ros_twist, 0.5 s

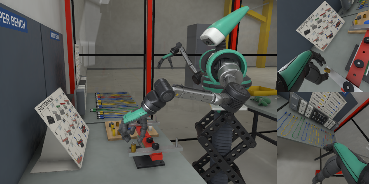R 377 -480 304, 0 0 -100, 100 0 0, 96, tips 15 -12 123, 21 106 124, 4 106 125, -13 107 122, -28 104 102. L 422 659 143, 2 -4 -100, -99 12 -2, 29, tips 15 -25 124, 23 -69 125, 7 -69 125, -10 -41 66, -21 -40 59. Base. Camera 279 1348 463, 18 -96 -20, -98 -18 1

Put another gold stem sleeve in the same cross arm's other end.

right_twist: {linear: {x: 0.000, y: 0.000, z: 0.000}, angular: {x: 0.00, y: 0.00, z: 0.00}}
right_gripper: {position: 0.096}
right_thumb: {thumb_x: 0.000, thumb_y: 0.000, thumb_z: 0.000}
right_index: {index_x: 0.000, index_y: 0.000, index_z: 0.000}
right_middle: {middle_x: 0.000, middle_y: 0.000, middle_z: 0.000}
right_ring: {ring_x: 0.000, ring_y: 0.000, ring_z: 0.000}
right_little: {little_x: 0.000, little_y: 0.000, little_z: 0.000}
left_twist: {linear: {x: 0.071, y: -0.169, z: 0.112}, angular: {x: 0.03, y: 0.01, z: -0.33}}
left_gripper: {position: 0.030}
left_thumb: {thumb_x: 0.000, thumb_y: 0.000, thumb_z: 0.000}
left_index: {index_x: 0.000, index_y: 0.000, index_z: 0.000}
left_middle: {middle_x: 0.000, middle_y: 0.000, middle_z: 0.000}
left_ring: {ring_x: 0.000, ring_y: 0.000, ring_z: 0.000}
left_little: {little_x: 0.000, little_y: 0.000, little_z: 0.000}
cmd_vel: {linear: {x: 0.000, y: 0.000}, angular: {z: 0.000}}
